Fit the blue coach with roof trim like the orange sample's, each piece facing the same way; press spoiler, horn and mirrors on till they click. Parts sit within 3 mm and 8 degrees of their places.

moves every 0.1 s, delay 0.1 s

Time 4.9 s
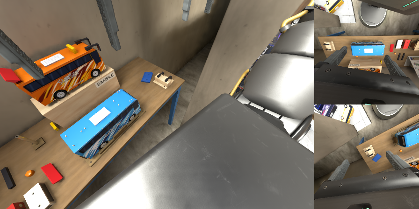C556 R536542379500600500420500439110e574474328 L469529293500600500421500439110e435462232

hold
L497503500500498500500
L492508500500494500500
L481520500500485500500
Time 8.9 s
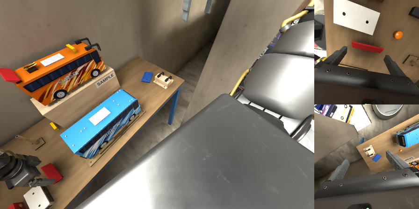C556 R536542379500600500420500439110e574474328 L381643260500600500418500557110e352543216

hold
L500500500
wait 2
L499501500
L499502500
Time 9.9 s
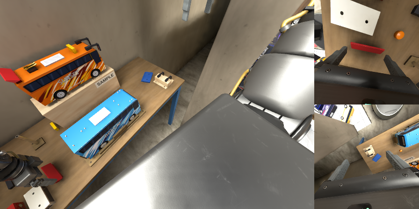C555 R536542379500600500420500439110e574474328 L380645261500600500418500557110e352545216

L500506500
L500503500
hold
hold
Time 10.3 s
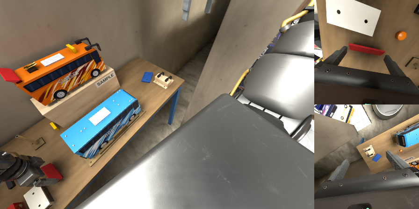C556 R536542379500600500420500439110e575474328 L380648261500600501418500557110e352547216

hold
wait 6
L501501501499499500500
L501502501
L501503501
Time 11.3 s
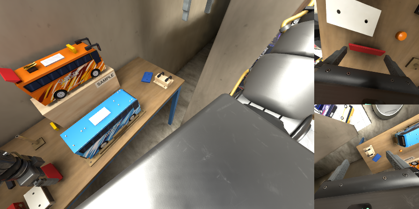C555 R536542379500600500420500439110e575474328 L380648261500600500418500557110e352547217

L500505500
L500508499
L500511499
L500511500e501505504
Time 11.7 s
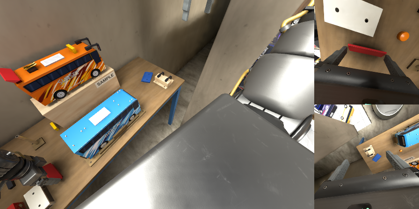C555 R536542379500600500420500439110e574474328 L380651261500600500418501557110e352549218

L500510500
L499507500
L500505500
hold
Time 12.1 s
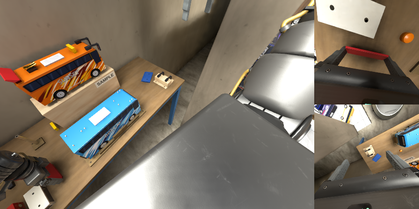C556 R536542379500600500420500439110e574474328 L380654261500600500418501557110e352551219

hold
hold
L500500500500500501460
L500500500500500501460
L500500499500500500460
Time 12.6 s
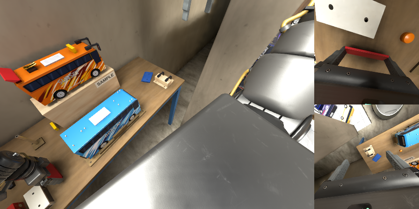C555 R536542379500600500420500439110e574474328 L380655261500600500418500557109e352551219

L500500499500500500490
L500500500500500500490
L500500500500500500490
hold
hold
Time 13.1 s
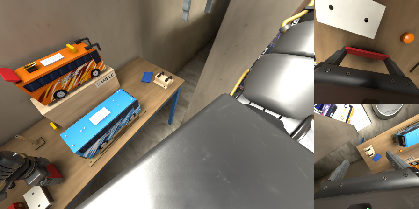C555 R536542379500600500420500439110e574474328 L380655261500600500418500557107e352551219

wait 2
L500495500
L501488500
L501472501500501500500
L502456501
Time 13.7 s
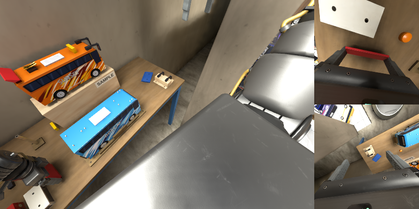C556 R536542379500600500420500439110e574474328 L380652261500600500418500557107e352550218

L504443503500501500500e502460495
L508439506500501500500e505456499
L514439511499502500500e508456506
L520442516499502500500e512459514
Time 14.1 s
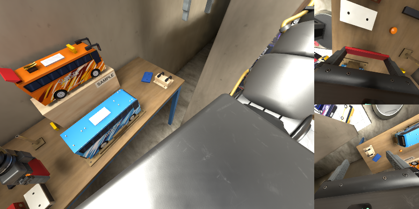C555 R536542379500600500420500439110e574474328 L382629263500600501419499558107e353536216

L529448523499502500500e516461525
L536457529500502500500e520466534
L542469534500502499500e524474543
L545480536500502499500
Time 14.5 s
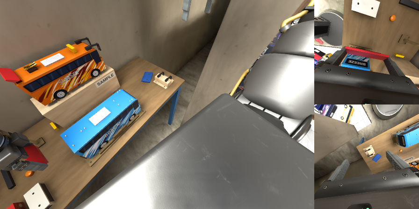C555 R536542379500600500420500439110e574474328 L394610272499600500420499560107e359520225

L542491533
L536499528500501500500
L521508516
L508514507
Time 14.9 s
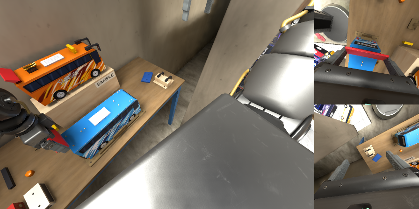C556 R536542379500600500420500439110e574474328 L410607285500600499421500562107e369515243

L500514500
L499507499
L500502499
hold
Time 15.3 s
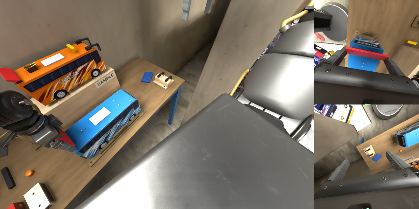C555 R536542379500600500420500439110e575474328 L411611286500600500421500562107e370519247

hold
L500500500
hold
hold
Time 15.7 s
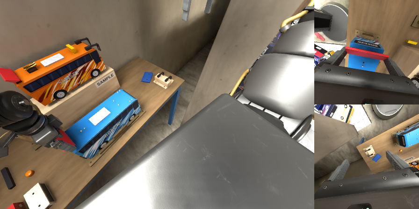C556 R536542379500600500420500439110e574474328 L411611286500600500421500562107e370519247

hold
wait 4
L499503499
L498505499500501500500
L499506500
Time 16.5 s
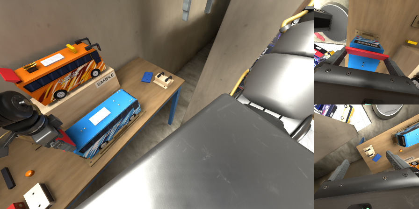C555 R536542379500600500420500439110e575474328 L411611285500600500421500562107e370519247

L500505502
L501505502
L501504501
hold
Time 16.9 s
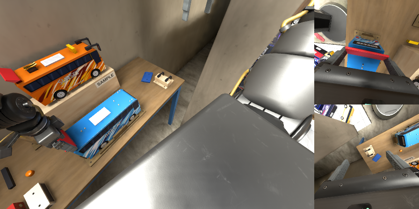C555 R536542379500600500420500439110e575474328 L411614286500600500422500562107e370521248

L500501500
hold
hold
L500502500
L501504500
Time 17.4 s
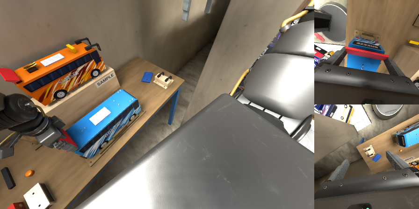C555 R536542379500600500420500439110e575474328 L411614286500600500422500562107e370522248

L501506501
L502507502
L502509502e502503504
L502510503
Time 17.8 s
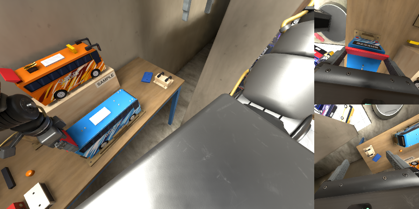C555 R536542379500600500420500439110e574474328 L411615287499600500422500562107e370522249

L502510503
hold
hold
L501506502
L500502500
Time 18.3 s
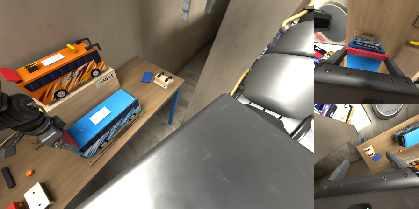C555 R536542379500600500420500439110e574474329 L411615287499600500422500562107e370521250

L499498499
L499496499
hold
L500497499
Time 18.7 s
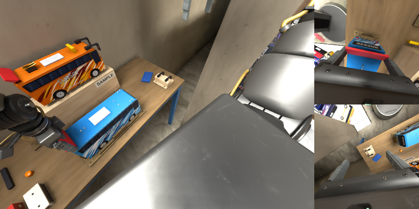C556 R536542379500600500420500439110e574474327 L411614286499600499422500562107e370521248

hold
hold
hold
hold
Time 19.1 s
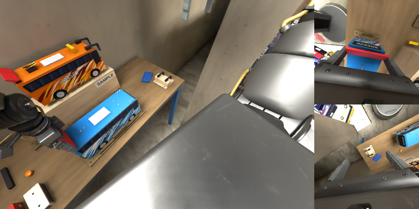C556 R536542379500600500420500439110e574474328 L411614286499600499422500562107e370520248

L500500499
L501502499
L501502500
L500501500500500499510
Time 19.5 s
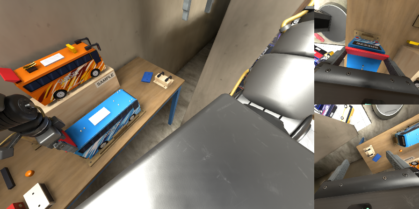C556 R536542379500600500420500439110e574474328 L411615286500600500422500562107e370521248

hold
hold
hold
hold
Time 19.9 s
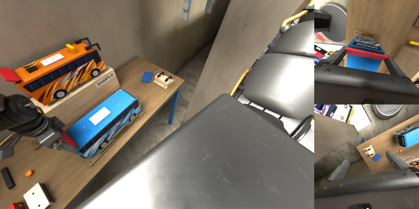C556 R536542379500600500420500439110e574474328 L411615286500600500422500562110e370521248

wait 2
L500496500
L500490500
L500478501
L500471505
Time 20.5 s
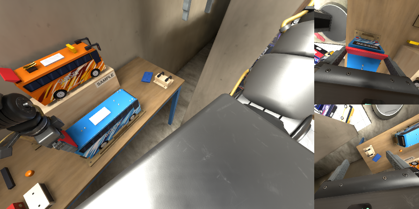C556 R536542379500600500420500439110e574474328 L411613286500600500422501562110e370520247

L501477525500501500500
L502488546500503500460
L502498559500504500460e528499536
L502502562500504500460
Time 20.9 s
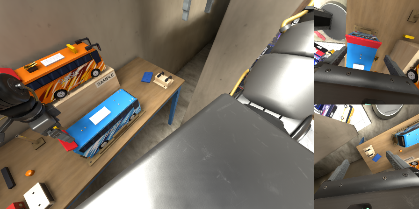C555 R536541379500600500420500439110e574474328 L411604295500600500423500563110e374515251

L502504562501504501460
L502508560501505501467
L502514557501505500500
L502524553501505500500
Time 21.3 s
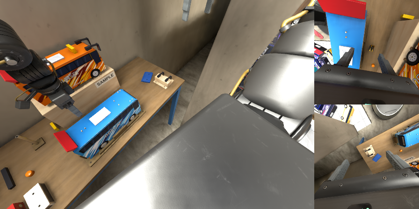C556 R536542379500600500420500439110e574474328 L412606319500600499427500568064e387517266

L501537541
L500550527501503501500
L499557512e510539515
L500558504e506536510
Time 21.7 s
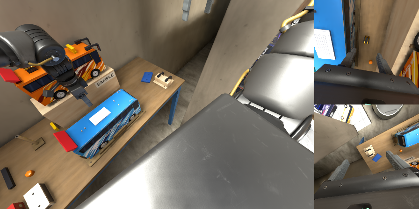C556 R536542379500600500420500439110e574474327 L412619336500600499430501572060e400529278

L500550500e502533506
L500540499e502527504
L499529500e500521503
L500522500
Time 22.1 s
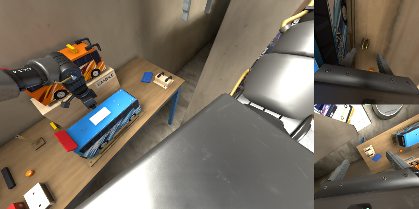C555 R536542379500600500420500439110e575474328 L413639337500600500431500572060e402543282

L500513500
L500507499
hold
hold
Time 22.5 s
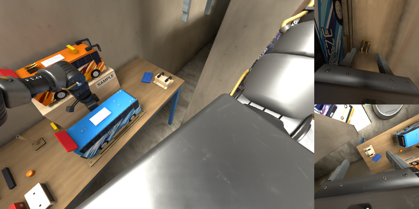C556 R536543379500600500420500439110e575475328 L412647337500600500431500572060e403548283

hold
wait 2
L500502499
L500504499
L499509499
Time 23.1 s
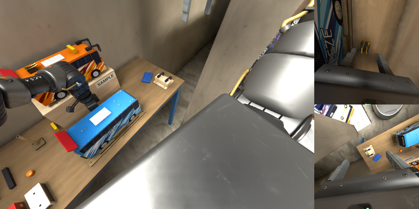C556 R536543379500600500420500439110e575475328 L412647337500600500431500572060e402549283

L499514500
L500518500
L501518500
L500515500
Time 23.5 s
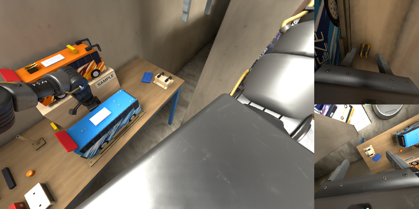C556 R536543379500600500420500439110e575475328 L412653337500600500431500572060e403553283

L500513499
L499509499500499500500
L499505500e500509501
L500502500
